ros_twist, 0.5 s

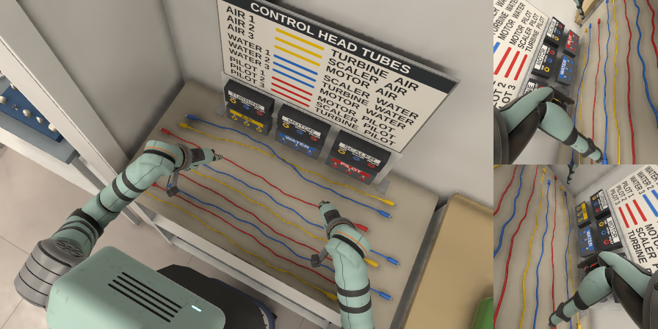R 431 -178 124, 17 -19 -97, 73 69 0, 61, tips 13 -11 103, 13 89 104, 5 37 62. L 432 191 121, 17 18 -97, -73 68 -1, 60, tips 13 11 103, 13 -88 104, 6 -37 62. Base. Camera 104 -112 1130, 34 18 -92, 44 -90 -1

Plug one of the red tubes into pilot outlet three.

right_twist: {linear: {x: -0.007, y: -0.012, z: 0.002}, angular: {x: 0.01, y: -0.01, z: 0.00}}
right_gripper: {position: 0.061}
right_thumb: {thumb_x: 0.000, thumb_y: 0.000, thumb_z: 0.000}
right_index: {index_x: 0.000, index_y: 0.000, index_z: 0.000}
right_middle: {middle_x: 0.000, middle_y: 0.000, middle_z: 0.000}
left_twist: {linear: {x: -0.007, y: -0.012, z: 0.005}, angular: {x: 0.01, y: -0.01, z: 0.00}}
left_gripper: {position: 0.061}
left_thumb: {thumb_x: 0.000, thumb_y: 0.000, thumb_z: 0.000}
left_index: {index_x: 0.000, index_y: 0.000, index_z: 0.000}
left_middle: {middle_x: 0.000, middle_y: 0.000, middle_z: 0.000}
cmd_vel: {linear: {x: 0.017, y: 0.024}, angular: {z: -0.065}}
